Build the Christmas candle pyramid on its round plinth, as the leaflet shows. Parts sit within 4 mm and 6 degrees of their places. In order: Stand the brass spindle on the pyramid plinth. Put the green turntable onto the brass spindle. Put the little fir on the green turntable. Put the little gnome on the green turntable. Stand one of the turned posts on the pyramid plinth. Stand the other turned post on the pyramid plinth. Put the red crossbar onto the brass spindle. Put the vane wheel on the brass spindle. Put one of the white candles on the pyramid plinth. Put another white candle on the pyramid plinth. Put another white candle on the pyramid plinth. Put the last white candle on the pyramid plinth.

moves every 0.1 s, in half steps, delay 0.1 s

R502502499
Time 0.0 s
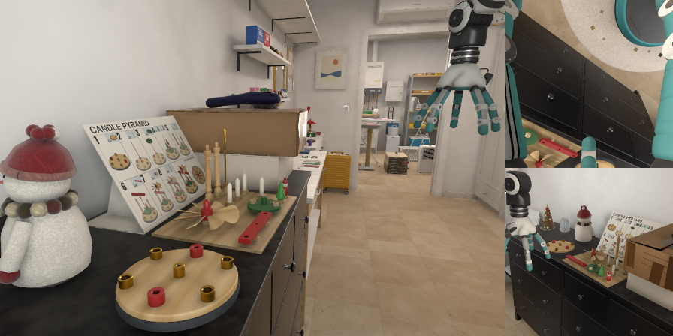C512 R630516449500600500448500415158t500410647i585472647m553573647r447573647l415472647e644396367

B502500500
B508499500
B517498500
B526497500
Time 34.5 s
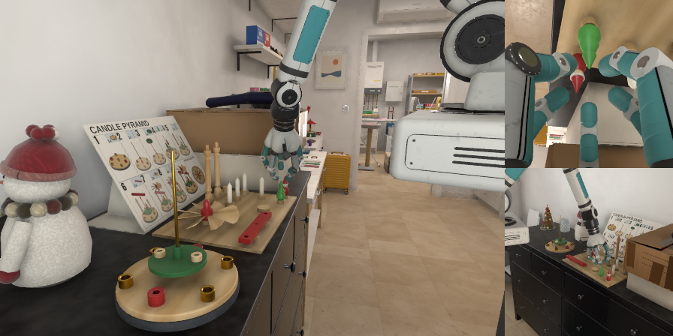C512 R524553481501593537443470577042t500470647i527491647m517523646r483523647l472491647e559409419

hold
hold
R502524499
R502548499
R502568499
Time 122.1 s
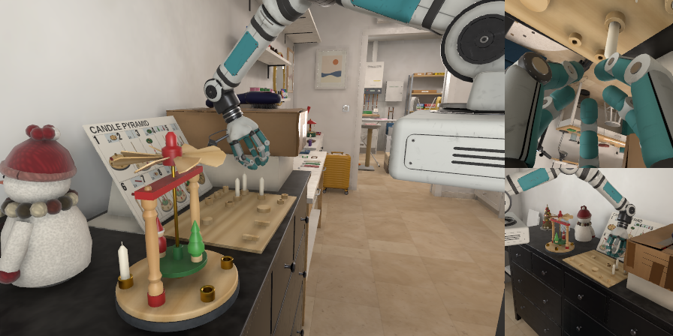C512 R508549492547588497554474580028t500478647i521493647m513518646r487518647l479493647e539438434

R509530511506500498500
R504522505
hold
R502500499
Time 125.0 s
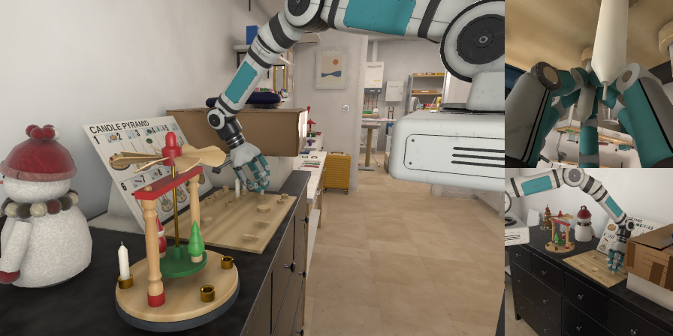C512 R509568494549587499553471580013t500487647i514496648m508512647r491513648l486495648e536451438

Rt500503498i495501497m498497498r503495497l505502497
Rt500508495i488503492m494491493r508489492l511504493
Rt500512492i482506488m490486488r512484488l517506488
Rt500513492i481506488m489485488r512483488l518506488
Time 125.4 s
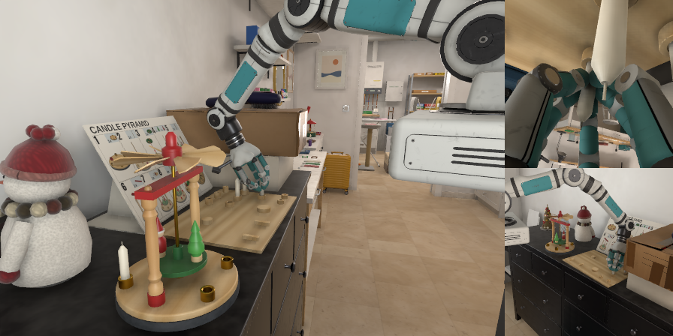C512 R509568494548587499553471580010t500488646i512496647m508510646r492512647l487496647e536451438

Rr511484488
R504490499
R504478499
R500470494
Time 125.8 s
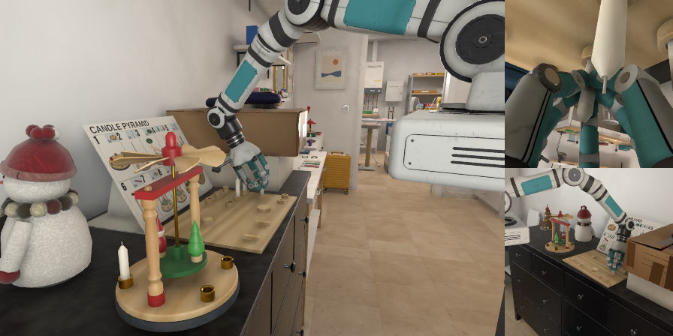C512 R509566494548588500553471580009t500488646i512496646m507510646r492512647l488496646e536449438

R497468484
R487466466498504501500
R476464447500508503500
R465462428500512503500
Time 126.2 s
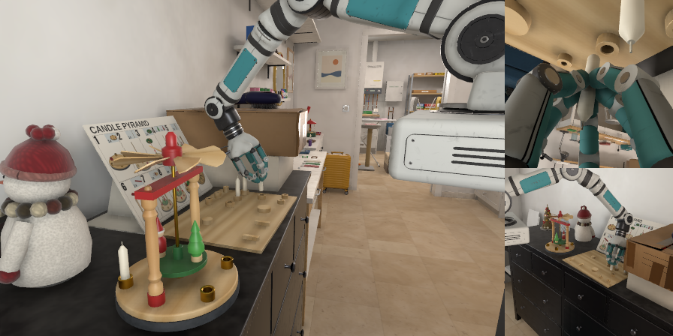C512 R506558487547588498555472578009t500488646i512496646m507510646r492511646l488496646e536442434

R457462416500516503500
R452468410501518504500
R449476409500520506500
R448484408500524506500
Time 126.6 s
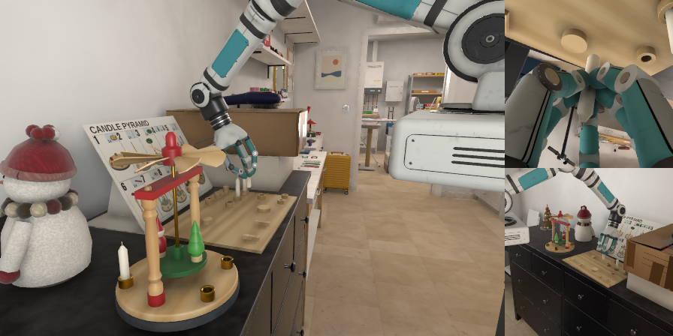C512 R495551468544590493566473571009t500488646i512496646m507510646r492511646l488496646e534435424

R448490408500526506500
R448496408500524506500
R446500409500524506500r510485489
R448506408501526504500
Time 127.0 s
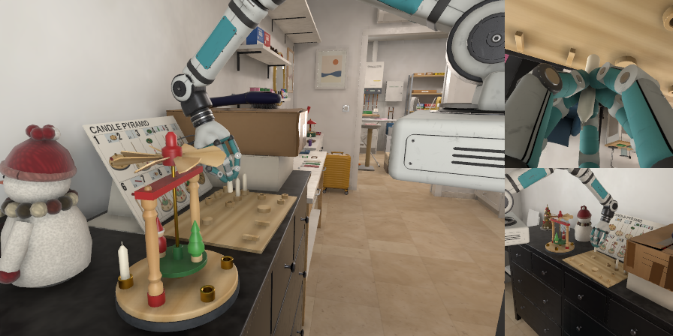C512 R483550448539591486578475557009t500488646i512496646m507510646r492511646l488496646e530433416

R448510408501526504500
R449514407500526506500
R451514408500526506500
R452514407501526504500
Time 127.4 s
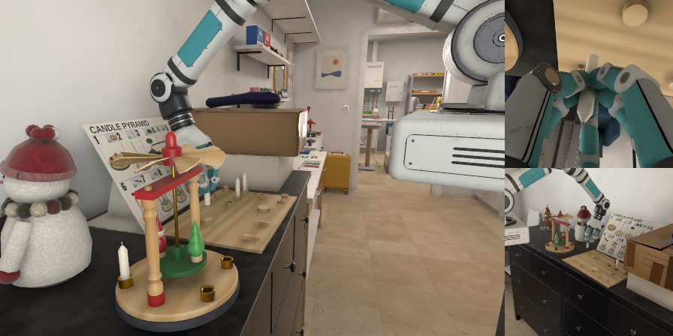C512 R471552427533592480588477541009t500488646i512496646m507510646r492511646l488496646e525434409

R454516406501524504500
R458516404500522503500
R461516405500522503500
R463514408501520502500
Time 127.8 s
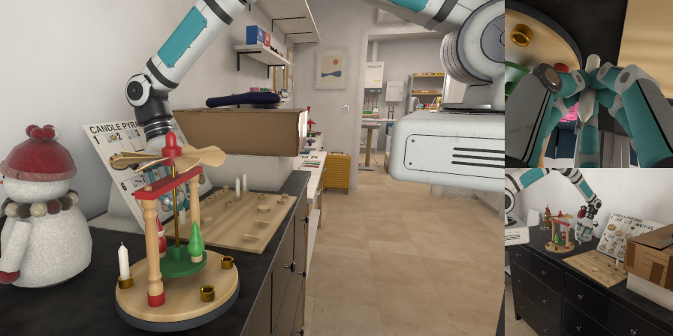C512 R460556406528593476594478525009t500488646i512496646m507510646r492511646l488496646e521436400

R471510414501518502500
R480506430500514503500
R488504449500510503500i483507488m489485488r509485490
R496502474
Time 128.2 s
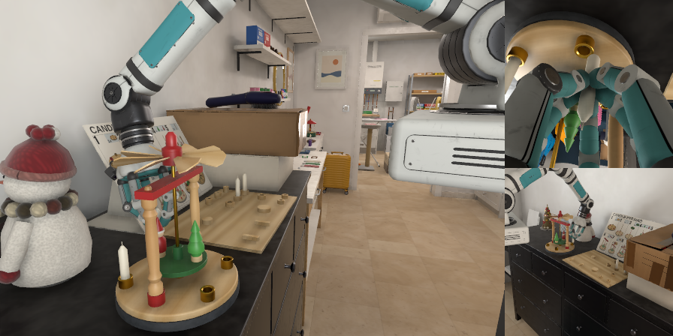C512 R455557391524594474597479514009t500488646i512496646m507510646r492511646l488496646e519437393

hold
hold
hold
hold
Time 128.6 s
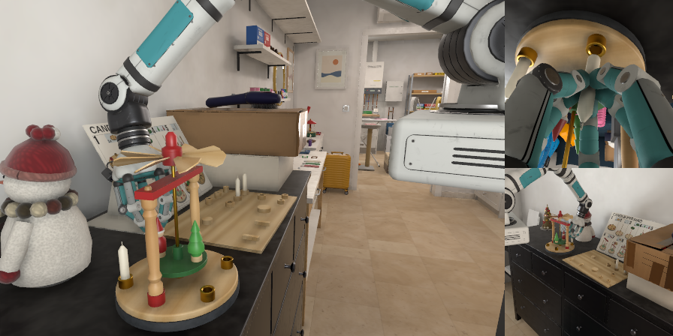C512 R455557390524594474597479514009t500488646i512496646m507510646r492511646l488496646e519437393

R503500500
hold
R504500502
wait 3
R501504504494500500500
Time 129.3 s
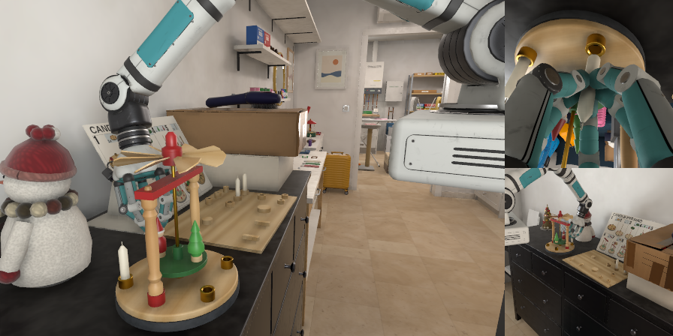C512 R455557390524594474597479514009t500488646i512496646m507510646r492511646l488496646e519436393

R501508507489500499500
R501510507490500501500
R503508503
R503508500
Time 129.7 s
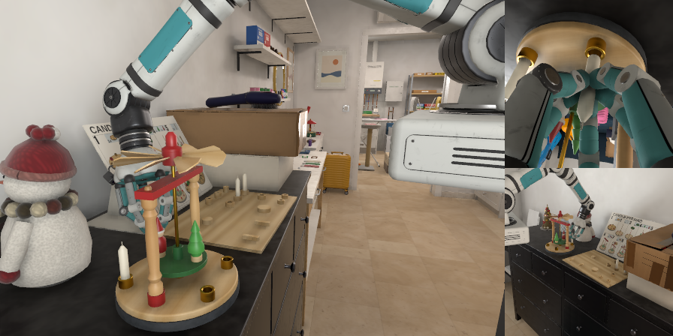C512 R454559391524592468597480515009t500488646i512496646m507510646r492511646l488496646e518439395

R503510500
R503514500
R504516502
R504516502
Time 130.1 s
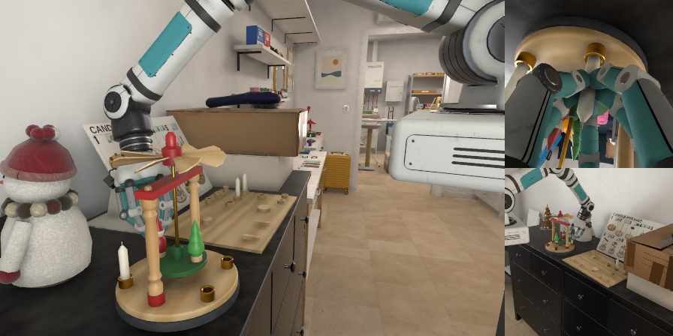C512 R455561391524592469597480515009t500488646i512497646m507510646r492511646l488496646e517441395

R503514500
R503510500
hold
hold
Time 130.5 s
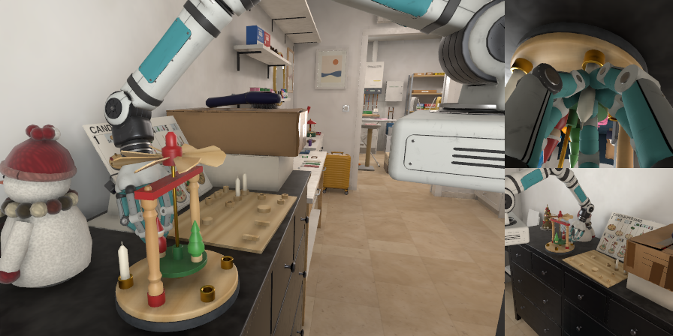C512 R455563391524592469597480515009t500488646i512496646m507510646r492511646l488496646e517442395

hold
Rt500506497i491503495m494492494r505493496l509503495
Rt500501500i499500500m500499500r500499500l501500500
Rt500499500i501500500m500501500r500501500l499500500
hold
Rt500499499i501500499m500500499r500500499l499500499
Rm501501499r499500499
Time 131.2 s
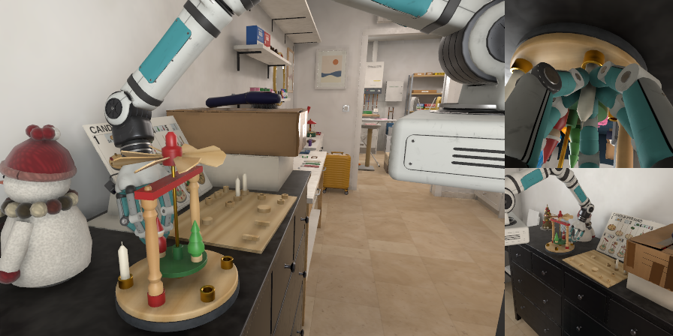C512 R455563391524592469597480515013t500487647i513496647m508512647r491513647l486495647e517442395

Rt500495499i505499499m503504499r497503499l496499499
Rt500492500i508497500m505507500r495506499l492498500
Ri507498500m504506500l493498500
Ri504498501m503503501r498503501l496499501
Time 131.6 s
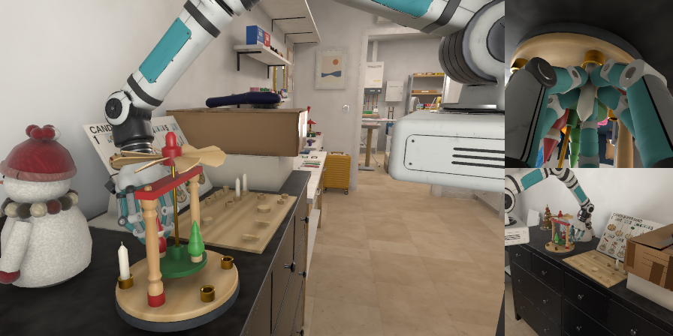C512 R455563391524592469597480515023t500481646i518494646m511516646r488516646l482494646e517442395

Rm501501501
hold
R500490506
R496470511
R493458514
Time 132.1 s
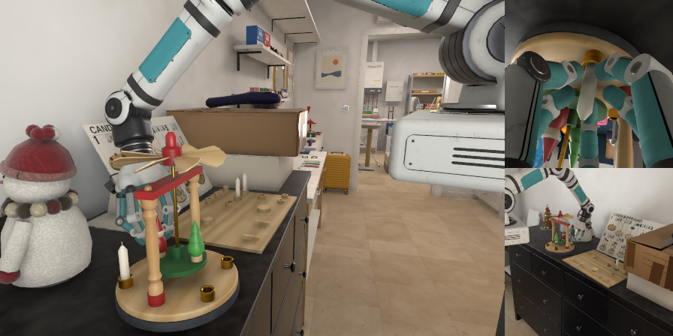C512 R454562391524592469597480515028t500478646i521493647m513518647r487518647l479493647e517441396

R493458514
R496468520501496502500
R503480531504490502500
R512486551505482503500
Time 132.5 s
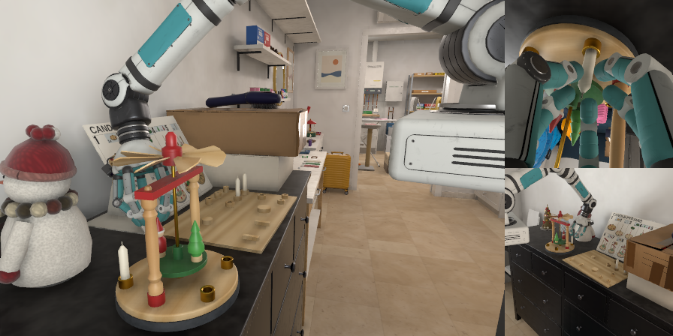C512 R452554395524592470597481517028t500478646i521493647m513518647r487518647l479493647e519438397

R520482573505474506500
R523476586505468506500
R524474590507464505500
R524476587510462505500
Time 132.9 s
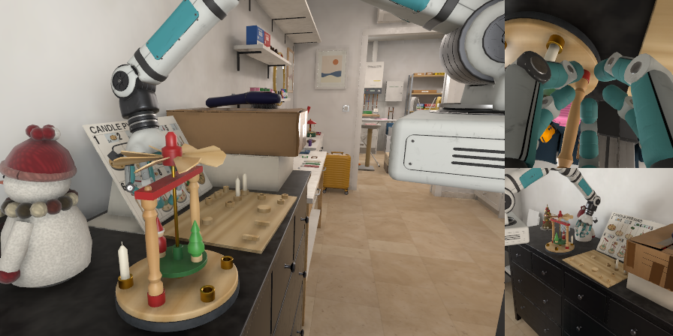C512 R456549411525594478592483535028t500478646i521493647m513518647r487518647l479493647e522434402

R526480583510462505500
R528482579510462505500
R529484578510462502500
R530488575511462501500
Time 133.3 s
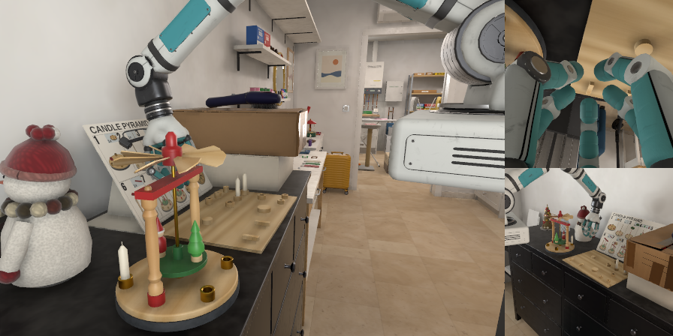C512 R461545429526596492579483559028t500478646i521493647m513518647r487518647l479493647e526430405

R528492573511464501500
R531494573511464501500
R534496574511462501500
R535500572513462500500
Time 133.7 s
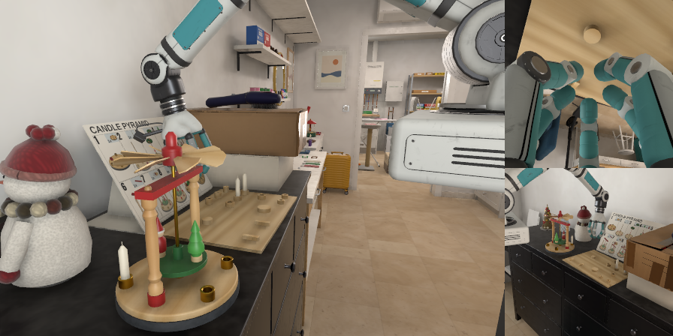C512 R467543446525596507560479577028t500478646i521493647m513518647r487518647l479493647e530427408

R535504572513464500500
R537506574514464498500
R541512576513464497500
R544516576515464495500
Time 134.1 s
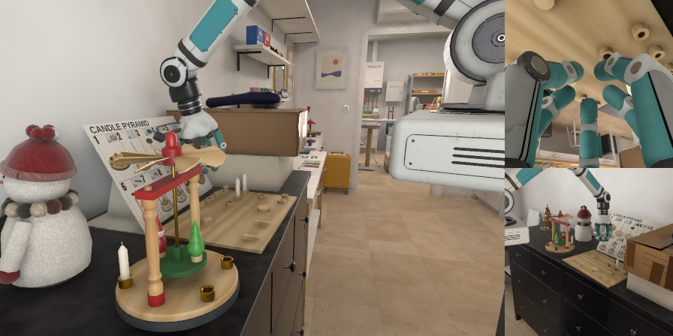C512 R475544462522595522537470588028t500478646i521493647m513518647r487518647l479493647e534425412

R546520579516464494500
R548524580516466494500
R550528581516468494500
R547528570515474495500
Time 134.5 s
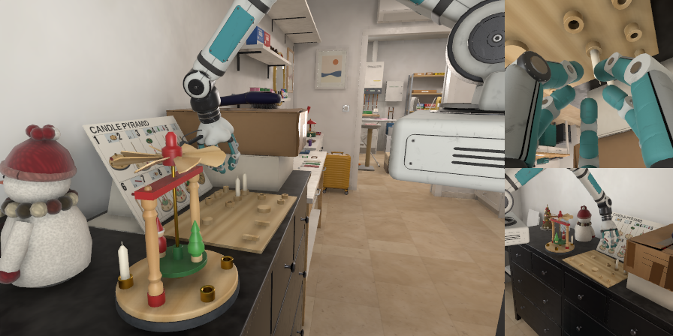C512 R484548480519591538512460591028t500478646i521493647m513518647r487518647l479493647e537424417

R537526555510480497500
R523518533507488496500
R512508514
R504502502502498499500
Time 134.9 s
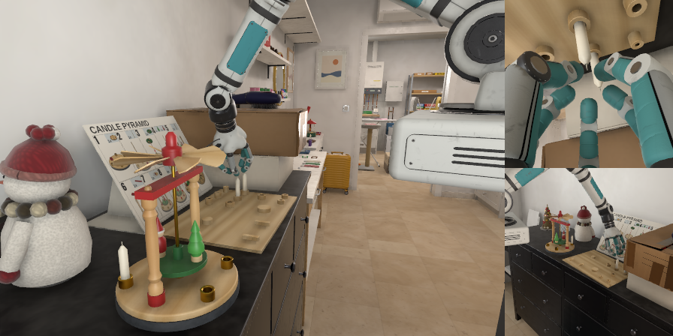C512 R490553490516587546499454589028t500478646i521493647m513518647r487518647l479493647e538426420

hold
hold
R503520500
R503540503
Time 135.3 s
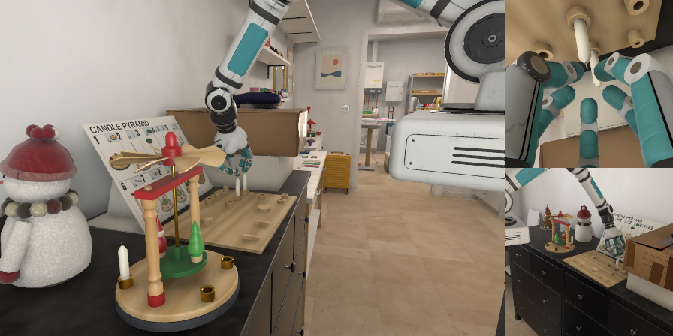C512 R490553490516587546498454589028t500478646i521493647m513518647r487518647l479493647e538427421

R503556503
R501560502
R503552500
R503538500
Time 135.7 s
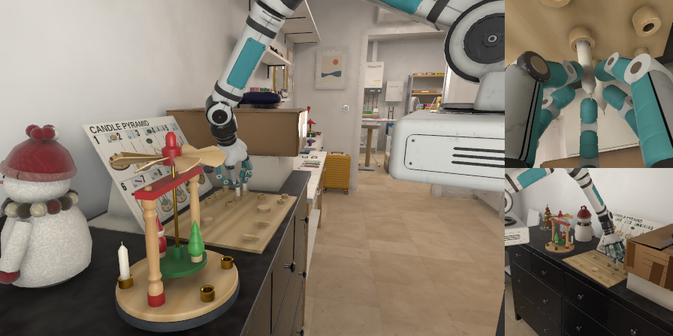C512 R490565491517587546498454589028t500478646i521493647m513518647r487518647l479493647e534434424

R503520500
hold
hold
Rt500501501i498501500m499498500r501498500l502501500
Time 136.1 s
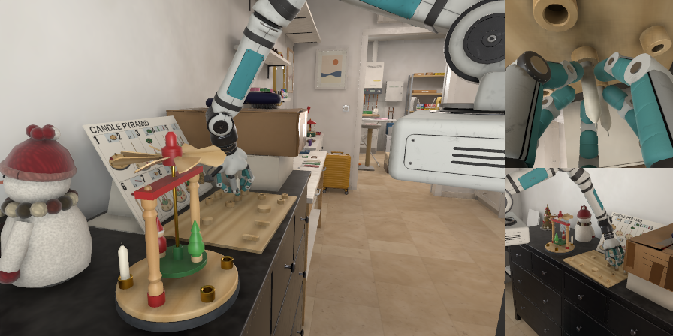C512 R490568491516587546498454589028t500478646i521493647m513518647r487518647l479493647e533436424

Rt500504501i495502500m497496500r503495500l505502500
hold
Rt500506500i495502500m496496500r504495500l505502500
Rt500506500i495502500m496495500r504495500l506502500
Rt500506500i495502500r504495500l506502500
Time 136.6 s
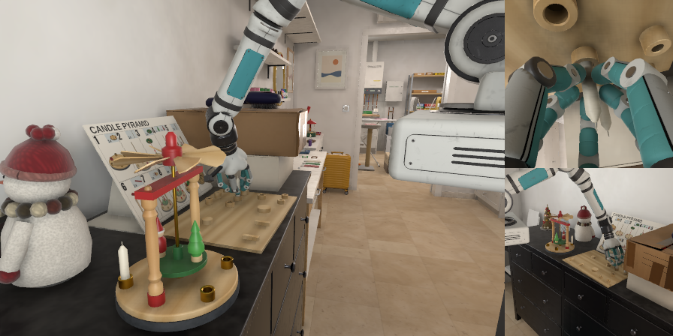C512 R490568491516587546498454589017t500483647i516495647m510514647r490513647l484495647e533436424

Rt500506499i494502499m496495499r504495499l506502499
Rt500501499i499500499m499499499r501499499l506502499
Rt500506497i494502497m496494496r505493496l506502497
Rt500510494i487504492m492488492r509487491l512504492
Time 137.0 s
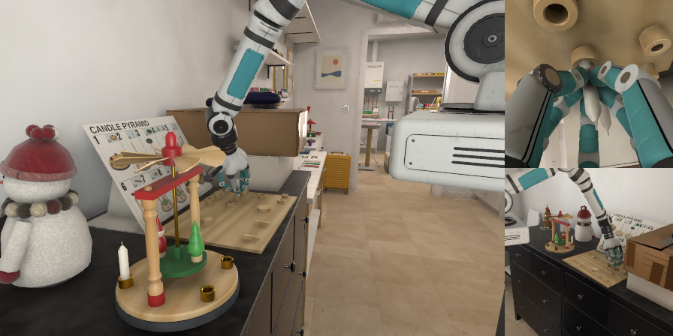C512 R490568490516587546498454589013t500486648i514496648m509512648r491512648l488496648e533436424

Rt500515492i481506488m488483488r513482487l518506488
Rt500515491i480506487m487483487l518506487
R503498500t500514492i481506488m488484488
R503490500
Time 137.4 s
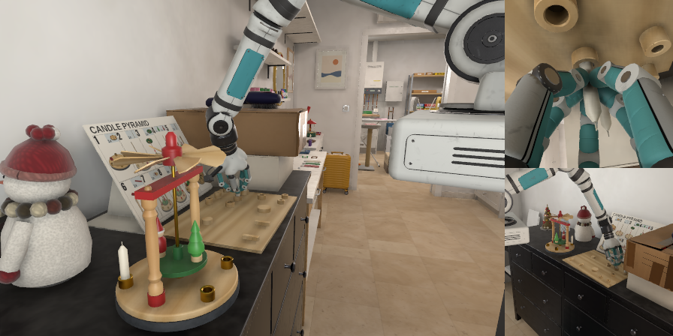C512 R490568490516587546498454589010t500487647i513496647m508511647r493510647l489497647e533435424

R503478500l517505488
R505474496
R505474488
R510480465
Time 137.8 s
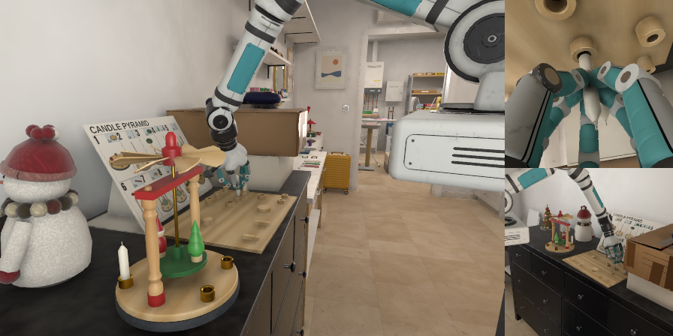C512 R491563490516587546498454589009t500487647i513496647m508510647r493510647l489497646e535431422

R513482441
R518484419502498499500
R522484405502492499500
R525486397499488498500
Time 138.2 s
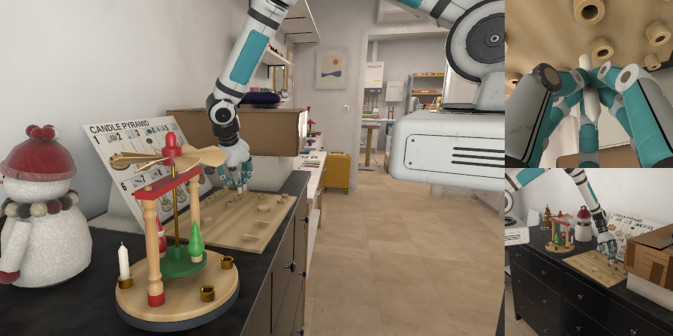C512 R493559476516587547497453588009t500487647i513496647m508510647r493510647l489497646e536423414

R525488394497484497500
R525492394497482497500
R525496394496480498500
R524498393496478498500
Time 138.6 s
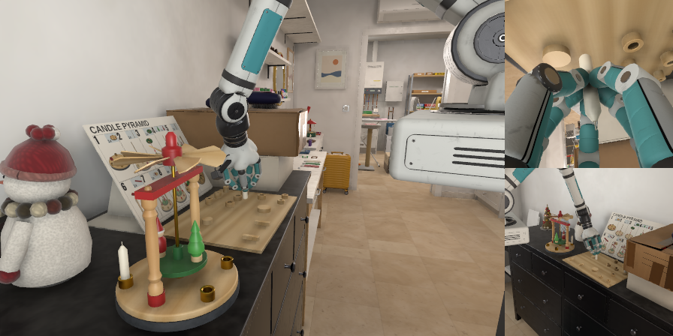C512 R498557453511587548485454587009t500487647i513496647m508510647r493510647l489497646e539415402

R523498394496476498500
R521500395496474498500
R521502395496474498500
R520502394494474500500
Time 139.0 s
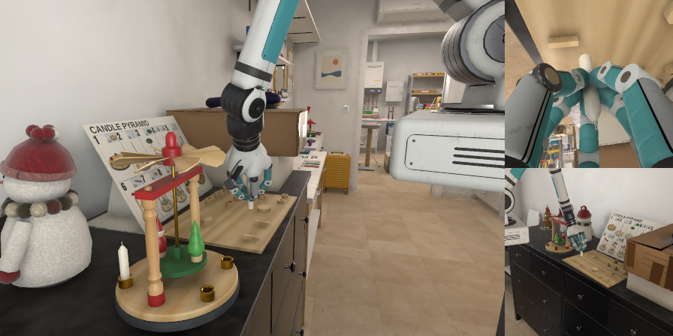C512 R502556430503588547468456584009t500487647i513496647m508510647r493510647l489497646e542409390

R516504392494472500500
R514504393494472500500
R511506393493472498500
R507504394493470498500
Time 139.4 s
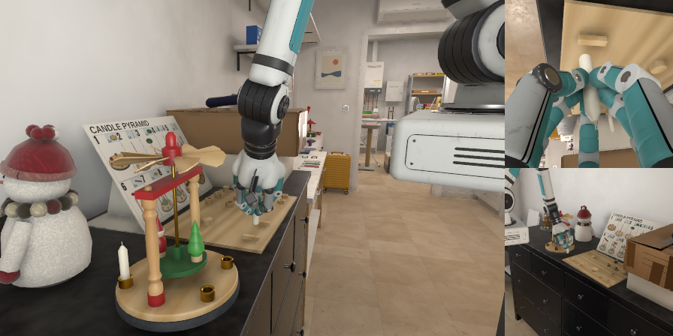C512 R504556406494590544451459577009t500487647i513496647m508510647r493510647l489496646e546406378

R504504394493470498500
R499506393494472500500
R490504393493472501500
R483502394493472501500
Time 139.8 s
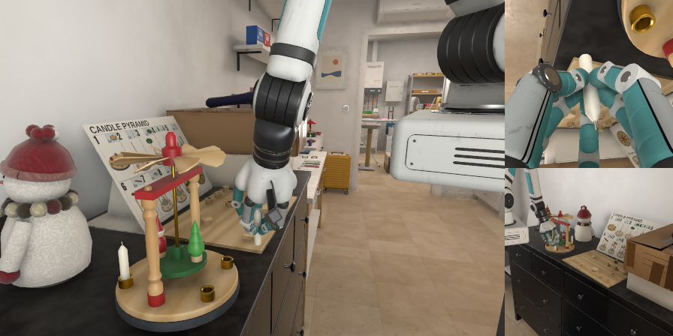C512 R504557383486591539435462566009t500487647i513496647m508510647r493510647l489496646e548406366

R476502397494472500500i481507488m489484488r511484488l517504489
R463500408494474500500
R452498422494476500500
R447498448494482500500
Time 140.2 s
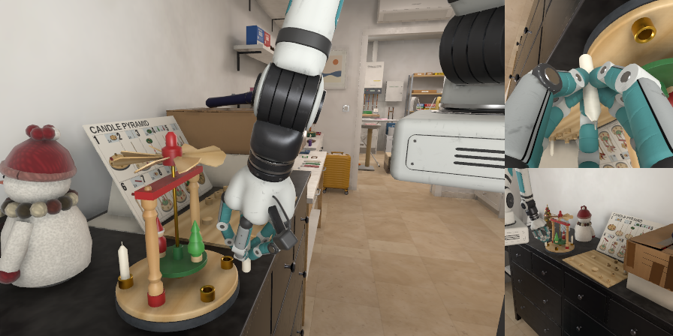C512 R497556361479592532423464553009t500487647i513496647m508510647r493510647l489496646e549408358

R450502472494486500500
R458506497497490500500
R468508512498492501500
R483506511
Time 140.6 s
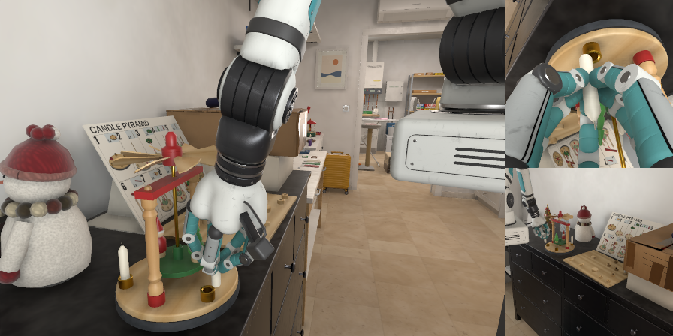C512 R486557356477593528418466546009t500487647i513496647m508510647r493510647l489496646e545410358

hold
hold
hold
R502504506498500501500
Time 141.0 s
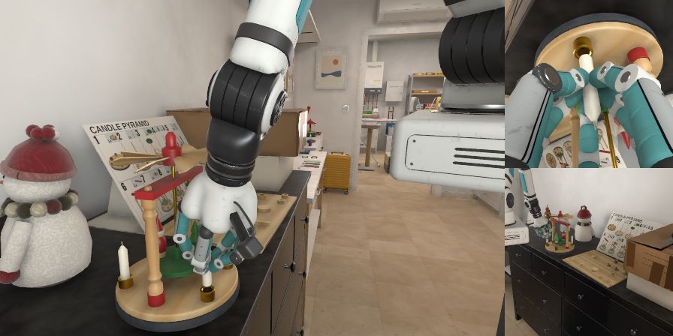C512 R485557357476593527418466545009t500487647i513496647m508510647r493510647l489496646e545410359

R502508509497500500500
R502510506497500500500
R503510503
R503510503
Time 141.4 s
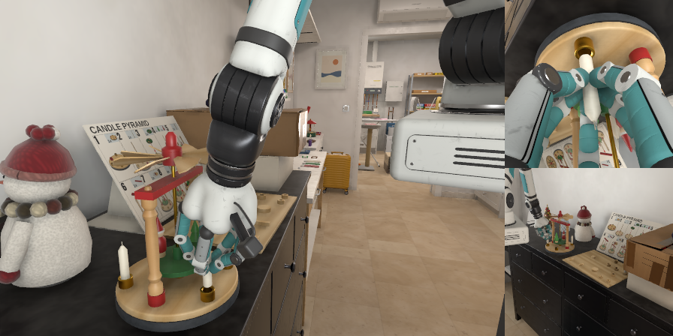C512 R485559358476594525418466546009t500487647i513496647m508510647r493510647l489496646e543411359

R504510502
R503514500
R503516500
R501518502
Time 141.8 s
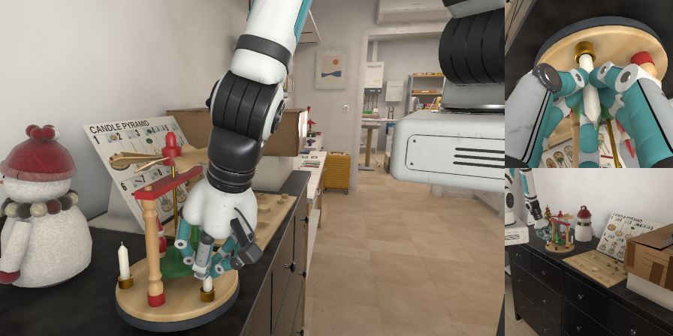C512 R485561358476594526418466546009t500487647i513496647m508510647r493510647l489496646e542413358

R501516502
R504510502
hold
hold
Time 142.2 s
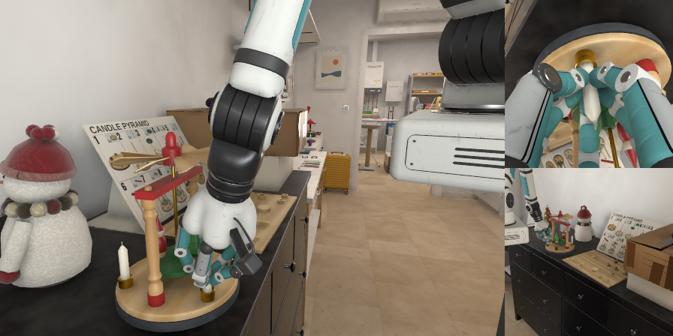C512 R485563358476594526418466546009t500487647i513496647m508510647r493510647l489496646e540414358

hold
Rt500507496i490503494m495492495r506492495l509502495
Rt500499500i499500500m500499500r500499500l501500500
Ri501500500m500501500r500501500l499500500
Rm500501500r500501500
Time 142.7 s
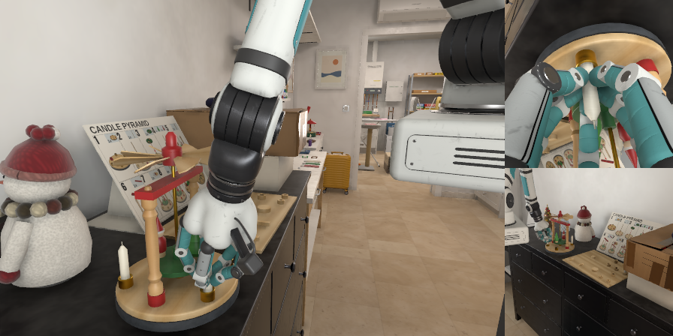C512 R485563358476594526418466546012t500485647i514495647m509511647r492511648l488495647e540414358

Rt500500499i501500499m500501499r500501499l499500499
Rt500499499m501501499r499501499
Rt500495499i504499499m503504499r497504499l495498499
Rt500492500i508498500m505507500r494507500l492498500
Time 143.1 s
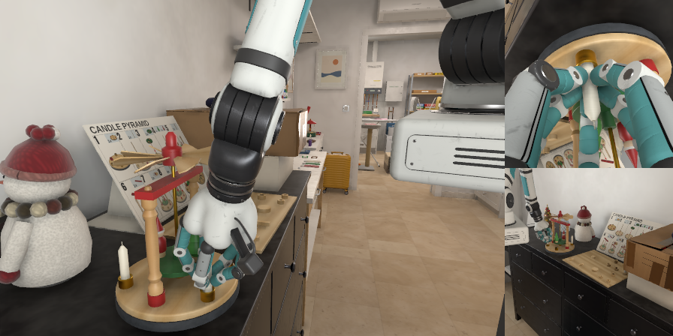C512 R485563358476594526418466546015t500484646i515495647m509513646r491512647l486495646e540414358

Rt500494500i506498500m504505500r496506500
hold
hold
hold
R506492498
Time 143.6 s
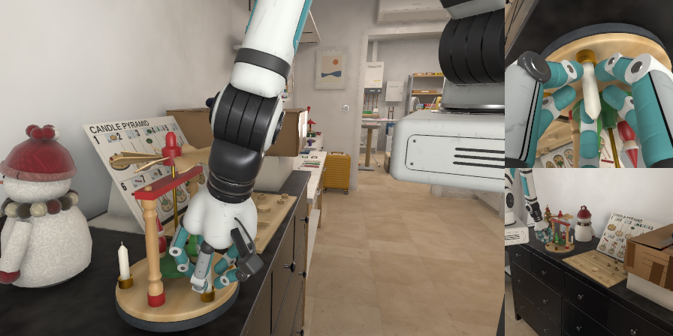C512 R485563358476594526418466546028t500478646i521493647m513518646r487518647l479493647e540414358

R510474494
R517458486
R524452479
R533454474
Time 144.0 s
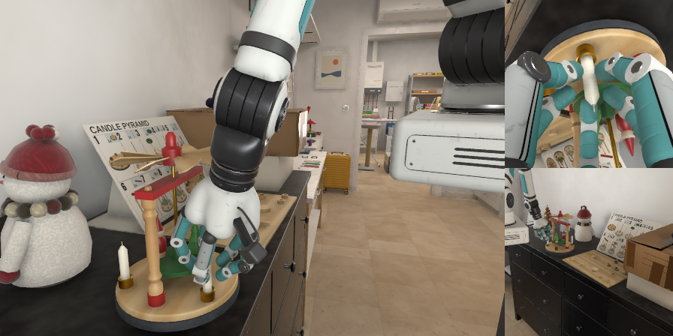C512 R487557356476594525418466546028t500478646i521493647m513518646r487518647l479493647e547408359

R538456473499500498500
R543450479497500497500
R545438491498500494500
R543426508496500493500
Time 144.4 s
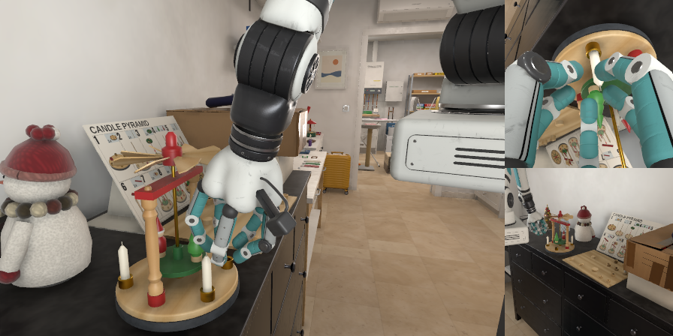C512 R495545350477594524417468546028t500478646i521493647m513518646r487518647l479493647e560401361

R539416527495500491500
R532414547495500491500
R525418563495502491500
R517424575495502491500
